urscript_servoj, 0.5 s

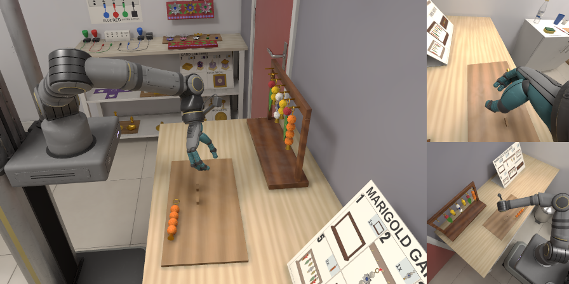R joints 63 54 74 110 91 -84 6, 487 -152 163, 54 -14 -83, -61 -75 -27, 34, tips 12 16 104, 17 63 106, 3 63 105. Torso joints 587. Base. Camera 449 -884 703, 6 84 -55, 100 -8 -2
servoj([1.1032, 0.9504, 1.2886, 1.9153, 1.5925, -1.4742, 0.0970])
rq_move(149)
set_thumb([0.012, 0.016, 0.104])
set_index([0.017, 0.063, 0.106])
set_middle([0.003, 0.063, 0.105])
set_torso([0.587])
set_base([0.000, 0.000, 0.0000])

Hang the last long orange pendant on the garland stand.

servoj([1.0129, 1.1115, 1.1160, 1.7337, 1.8378, -1.7225, 0.3580])
rq_move(148)
set_thumb([0.013, 0.016, 0.104])
set_torso([0.588])
